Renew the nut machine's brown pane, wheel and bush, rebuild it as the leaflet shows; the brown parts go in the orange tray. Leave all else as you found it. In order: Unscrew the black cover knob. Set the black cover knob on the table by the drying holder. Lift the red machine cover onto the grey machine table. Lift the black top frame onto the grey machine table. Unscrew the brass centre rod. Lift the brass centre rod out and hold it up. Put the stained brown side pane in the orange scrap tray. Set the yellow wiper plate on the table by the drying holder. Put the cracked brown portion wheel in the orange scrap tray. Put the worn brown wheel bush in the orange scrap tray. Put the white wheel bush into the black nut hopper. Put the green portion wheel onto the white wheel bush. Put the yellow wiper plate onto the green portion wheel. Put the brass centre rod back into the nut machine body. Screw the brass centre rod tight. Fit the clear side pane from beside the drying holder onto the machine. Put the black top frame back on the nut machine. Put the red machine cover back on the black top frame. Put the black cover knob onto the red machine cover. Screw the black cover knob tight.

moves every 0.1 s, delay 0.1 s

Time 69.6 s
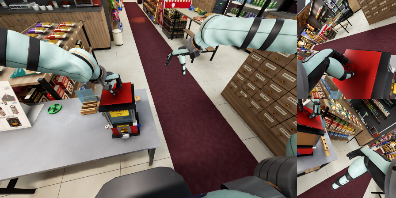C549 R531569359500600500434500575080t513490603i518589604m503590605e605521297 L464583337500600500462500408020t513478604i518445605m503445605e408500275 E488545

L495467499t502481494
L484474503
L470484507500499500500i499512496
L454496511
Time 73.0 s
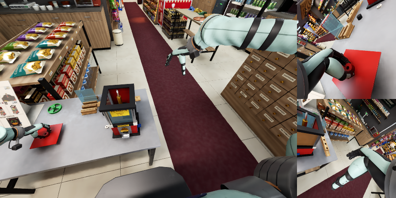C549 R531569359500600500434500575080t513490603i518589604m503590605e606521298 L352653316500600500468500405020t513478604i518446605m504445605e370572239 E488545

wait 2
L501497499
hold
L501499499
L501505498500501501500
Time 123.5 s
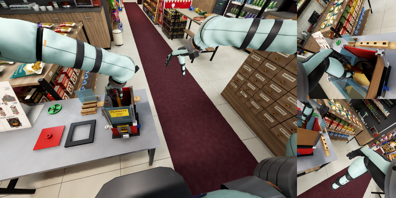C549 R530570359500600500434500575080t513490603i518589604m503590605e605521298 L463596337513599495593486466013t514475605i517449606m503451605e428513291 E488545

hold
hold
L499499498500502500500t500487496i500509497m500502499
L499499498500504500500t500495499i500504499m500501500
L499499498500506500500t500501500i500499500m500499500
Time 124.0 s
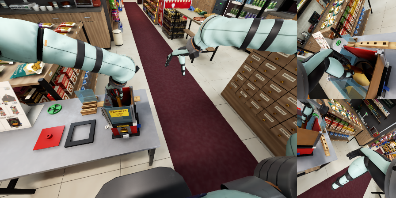C549 R531570359500600500434500575080t513490603i518589604m503590605e605521297 L463596337513599495593486465013t514475605i518449606m503451605e428513291 E488545

L499499499500512499500t500501500
L499499499500529499500t500502500i499498500m500498500
L500499500500546500500t499502500i500498500m500497500
L500499500500553500500t499504500i500495500m500495500
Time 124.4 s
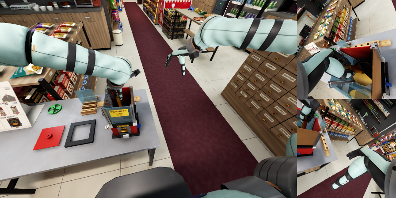C549 R531570359500600500434500575080t513490603i518589604m503590605e605521298 L463596337511599491576486437018t514478605i517446606m503449605e422514290 E488545

L500498499500554499500i500495499m500493500
L501498499500555499500t499502499
L501499499500555499500t499500500
L501499499500555499500
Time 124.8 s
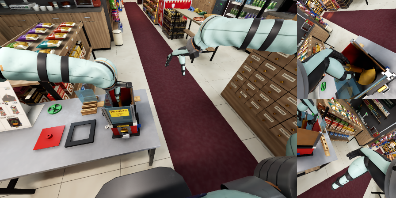C549 R531570359500600500434500575080t513490603i518589604m503590605e605521298 L464596337500599485505485401026t513481604i517441605m503442605e405523286 E488545

L501498499500555499500
L501498499500555499500
L500499499500555498500i501501500
L500499498500554498500
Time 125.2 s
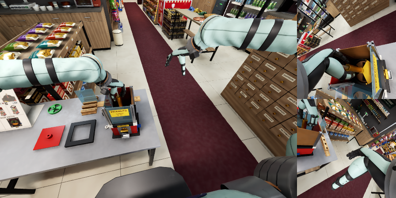C549 R531570359500600500434500575080t513490603i518589604m503590605e605521298 L464596337488599489430484431027t513480605i517441605m503442605e395533283 E488545

L500498498500554499500
L500498498500555499500
L501499497500555499500
L501499497500554500500
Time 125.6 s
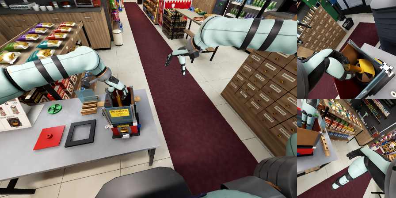C549 R531570359500600500434500575080t513490603i518589604m503590605e605521298 L464596337486599501401486506026t512480605i518442605m503442605e398544286 E488545

L500499497500555500500
L499498497500555500500
L499498498500550501500
L499499498500531501500
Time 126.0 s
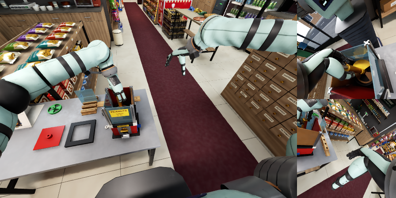C549 R531570359500600500434500575080t513490603i518589604m503590605e605521297 L464595337492599511438486577026t512480605i518442605m503442605e411548293 E488545

L499499498500511501500
L499498499
hold
hold
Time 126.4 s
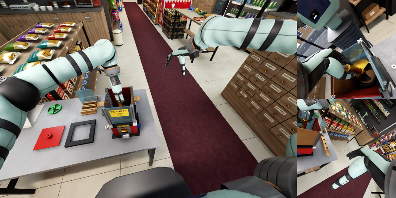C549 R531570359500600500434500575080t513490603i518589604m503590605e605521298 L464596337494599512453486587026t512480605i518442605m503442605e416548295 E488545

Lt500495499i500501500m500502500
Lt500493499i500503500m500504500
Lt500494500
Lt500496500i500503500m500504500
Lt500502500i500503500m500504500
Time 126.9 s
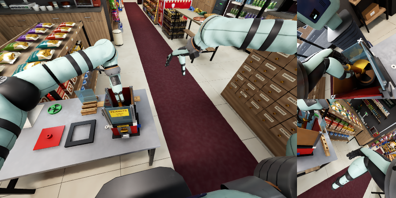C549 R531570359500600500434500575080t513490603i518589604m503590605e605521297 L464596337493599512453486587019t513476604i518444605m503445605e416548295 E488545

Li500503500m500504500
Li500504500m500505500
Lm500505500
Lt501496500i499500500m501500500
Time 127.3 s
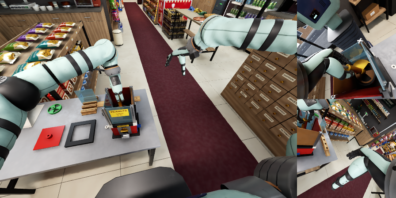C549 R531570359500600500434500575080t513490603i518589604m503590605e605521298 L464595337493599512453486587017t512478605i518447605m503449605e416548295 E488545

Lt501490498i499503499m501501499
Lt501486496i499506498m501503498
Lt501487496i500508497
L499499498500496500500t500493498i500505498
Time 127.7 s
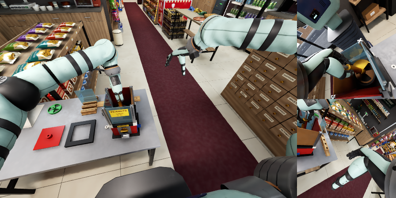C549 R531570359500600500434500575080t513490603i518589604m503590605e605521297 L464596337494599512453486587014t513475604i518447605m504449605e416548295 E488545

L500499498500476501500e488498496
L500499498500455501500
L499498499501447500500t501491498
L499498500501445499500t502489497
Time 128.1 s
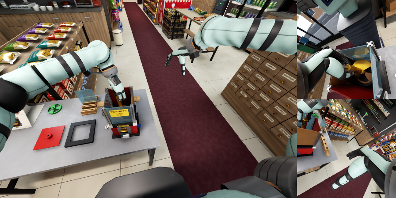C549 R531570359500600500434500575080t513490603i518589604m503590605e605521297 L464596337487599508419485557014t512476604i518448604m504449605e410547292 E488545

L499498500500444499500t503488497i499505499
L499498500500444499500i499506499m500505498
L499499500501444500500i499507498e481477486
L498499500501444500500
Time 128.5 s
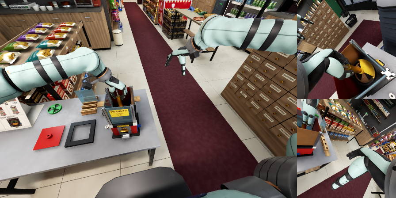C549 R531570359500600500434500575080t513490603i518589604m503590605e605521298 L464596337485599496404485477014t512475604i518448605m504449605e397544285 E488545

L498498500500444499500
L498499500500445499500
L498499499501445500500
L497498499501444500500
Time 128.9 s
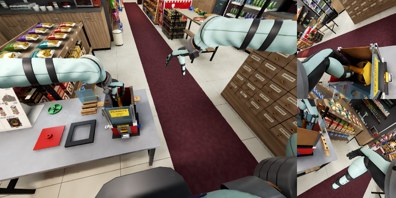C549 R531570359500600500434500575080t513490603i518589604m503590605e605521298 L464596338493599486454485413014t513475604i517448605m504449605e396531283 E488545

L497499499500444500500
L498499498500444501500
L498498498500444501500
L498498498500444501500
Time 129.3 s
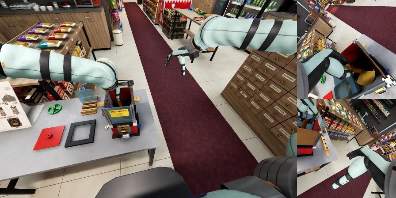C549 R531570359500600500434500575080t513490603i518589604m503590605e605521298 L464596338506599486536485408014t513475604i517448605m504449605e407521287 E488545

L497499497500444501500
L498498497500448502500
L499498498500469502500
L499498498500490501500
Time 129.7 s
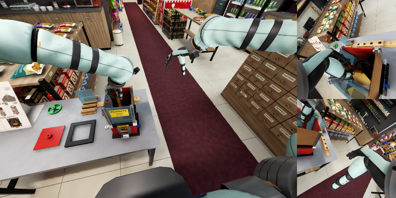C549 R531570359500600500434500575080t513490603i518589604m503590605e605521298 L463595337513599494591486460014t513475604i517448605m504450605e425513290 E488545

hold
Lt500490497i500506498m500503499
Lt500492498i500505499m500502499
L499499498500501500500t500497500i500502500m500501500
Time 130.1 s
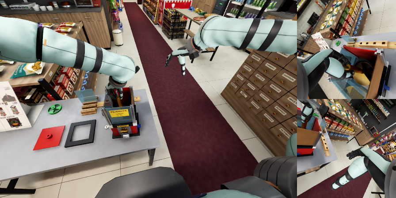C549 R531570359500600500434500575080t513490603i518589604m503590605e605521298 L464595337513599495592486464014t513475604i518448605m504450605e428512290 E488545

L499499498500503500500t500501500i500499500m500499500
L499499499500505499500t500501500m500499500
L499499499500510500500t500502500i500498500m500498500
L499499499501526501500t500502500i499498500m500497500
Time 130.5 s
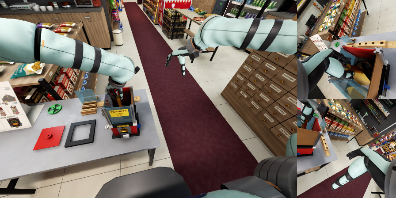C549 R531570359500600500434500575080t513490603i518589604m503590605e605521298 L464596337513599494590486458017t513477605i518446605m504449605e427512291 E488545

L500498499502541502500t500504500i499496500m500496500
L500498499503547502500t500503500i500497500m500495500
L500499499504548501500t500501500m500495500
L500499499504548500500m500497500
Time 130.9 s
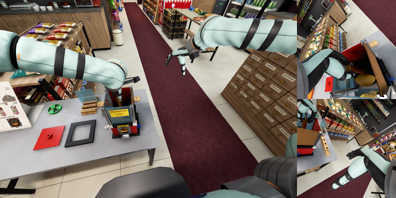C549 R531570359500600500434500575080t513490603i518589604m503590605e605521298 L464595337505600491549490414024t513480605i517443605m504444605e416516289 E488545

L500499498504548500500i500499500
L500499498504548500500
L500499498503549499500
L499499498503549498500
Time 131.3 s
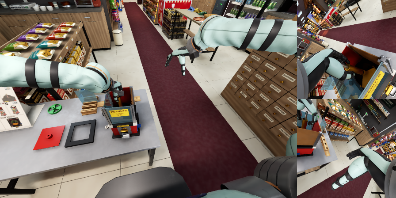C549 R531570359500600500434500575080t513490603i518589604m503590605e605521298 L464596337498600495478495403026t513480605i518442605m504442605e399524283 E488545

L499499499503548497500
L499499500502547497500
L500498500500546498500
L500498499500545499500
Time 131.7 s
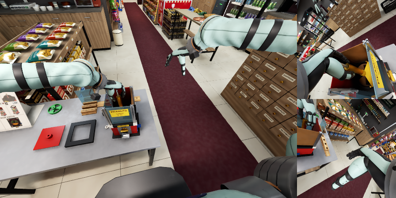C549 R531570359500600500434500575080t513490603i518589604m503590605e605521298 L464596337498600500419498442026t513480605i518442605m504442605e391532279 E488545

L501498498500545498500
L501498498499546499500
L501499498499546500500
L501499498499546500500
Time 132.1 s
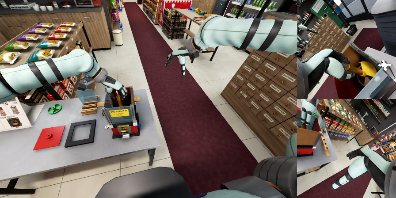C549 R531570359500600500434500575080t513490603i518589604m503590605e605521298 L464595337499600500400499508026t513480605i518442605m504442605e395545284 E488545

L501498498500542500500e536514521
L501498499500526500500
hold
hold
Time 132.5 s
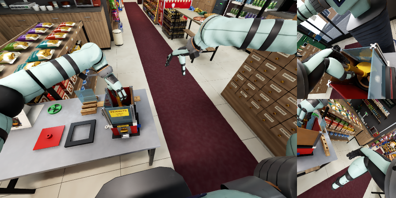C549 R531570359500600500434500575080t513490603i518589604m503590605e605521297 L464595337500600500416500555026t513480605i518442605m504442605e407550291 E488545

L498498498500500500500
L499499498
Lt500496500i500502500m500503500
Lt500494500i500505500m500505500
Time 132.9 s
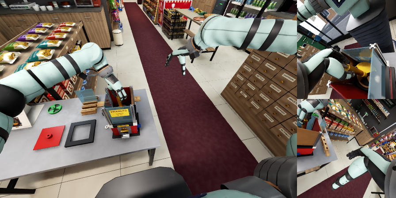C549 R531570359500600500434500575080t513490603i518589604m503590605e605521298 L464595337500600500416500555025t513480605i518442605m504442605e408550291 E488545

Lm500505500
Lt499500500i500505500m500505500
L499498498i500505500m500505500
Li500505500m500505500
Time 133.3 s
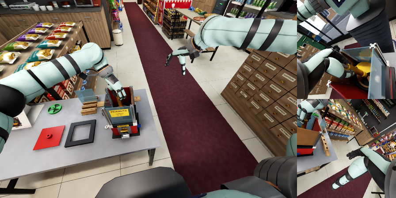C549 R531570359500600500434500575080t513490603i518589604m503590605e605521297 L464595337500600500416500555017t513477605i518447605m504448605e408550291 E488545

Li500500499m500503500
Lt501492498i500504499m500501499
Lt501485496i500507497m500503498
Lt502481494i499511496m500505497
L499498498500497500500
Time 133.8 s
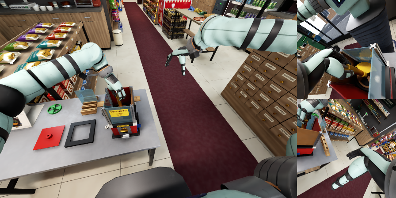C549 R531570359500600500434500575080t513490603i518589604m503590605e605521297 L464595337500600500416500555014t513476604i518449605m504450605e407550291 E488545

L500498498500478501500
L500499499500458501500t502484495
L499498499500451500500
L498498499501449499500
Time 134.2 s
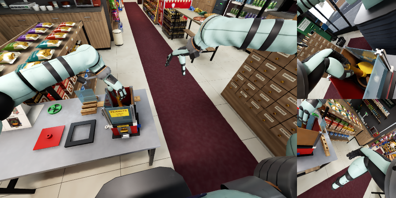C549 R531570359500600500434500575080t513490603i518589604m503590605e605521297 L464596337498600499403499524013t513475604i517449605m503450605e400550287 E488545

L499499500501449499500
L499499500501449499500
L498499499500449500500
L498499499500449500500
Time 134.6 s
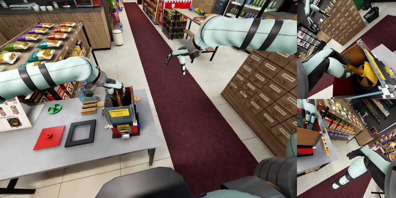C549 R531570359500600500434500575080t513490603i518589604m503590605e605521298 L464595338499600499414499449013t513475604i517449605m503450605e390542280 E488545

L499499499501449500500
L499498499501449500500
L498498499501448500500
L498499499501448501500
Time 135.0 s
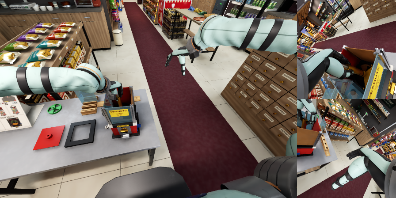C549 R531570359500600500434500575080t513490603i518589604m503590605e605521298 L464595337501600499474499403013t513474604i517448605m503450605e393533281 E488545

L498498499500449501500
L498498499500448501500e550476519
L498499498500448502500t500485495i500512496
L498498498500453502500
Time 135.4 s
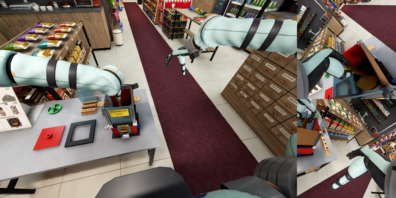C549 R531570359500600500434500575080t513490603i518589604m503590605e605521298 L464596337502600500551499414013t513474604i517448605m503450605e410524290 E488545

L499498498500471502500
L499498499
hold
L498498498500500500500
